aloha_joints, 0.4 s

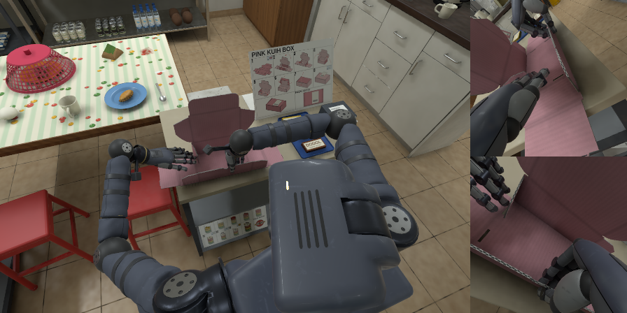R joints 89 22 -94 106 64 -87 94, 492 -15 827, -22 3 -97, 97 -13 -22, 0, tips 15 32 123, 20 44 123, 2 47 125, -12 47 121, -28 49 109. L joints 47 35 -29 79 86 -91 -62, 564 207 798, 1 -10 -100, -7 99 -10, 29, tips 56 -104 74, 28 -144 97, 4 -153 102, -18 -145 98, -40 -123 85. Torso joints 566. Base. Camera 2 169 1596, 56 -22 -80, -34 -94 3
[0.814, 0.606, -0.498, 1.380, 1.507, -1.587, -1.074, 0.31, 0.056, -0.104, 0.074, 0.028, -0.144, 0.097, 0.004, -0.153, 0.102, -0.018, -0.145, 0.098, -0.040, -0.123, 0.085, 1.561, 0.378, -1.641, 1.850, 1.123, -1.520, 1.634, 0.00, 0.015, 0.032, 0.123, 0.020, 0.044, 0.123, 0.002, 0.047, 0.125, -0.012, 0.047, 0.121, -0.028, 0.049, 0.109, 0.566, 0.000, 0.000, 0.000]

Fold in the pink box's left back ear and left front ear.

[0.802, 0.720, -0.454, 1.295, 1.607, -1.734, -1.319, 0.31, 0.056, -0.104, 0.074, 0.026, -0.144, 0.096, 0.005, -0.153, 0.102, -0.018, -0.144, 0.098, -0.040, -0.123, 0.085, 1.546, 0.370, -1.654, 1.843, 1.122, -1.517, 1.643, 0.00, 0.019, 0.063, 0.109, 0.019, 0.031, 0.116, 0.005, 0.038, 0.119, -0.011, 0.042, 0.119, -0.028, 0.049, 0.109, 0.566, 0.000, 0.000, 0.000]
